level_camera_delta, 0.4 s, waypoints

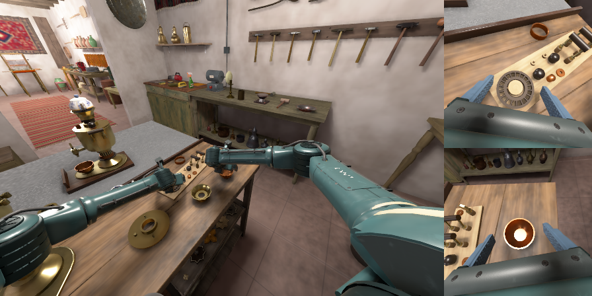R 17 476 561, 22 75 63, 94 0 -33, 100. L -233 510 487, -19 75 64, 96 0 29, 98. Base. Head -23 33. Camera 555, 0 55 84, 100 0 0

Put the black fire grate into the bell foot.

R500500500 L498514500500499500500 B500500500
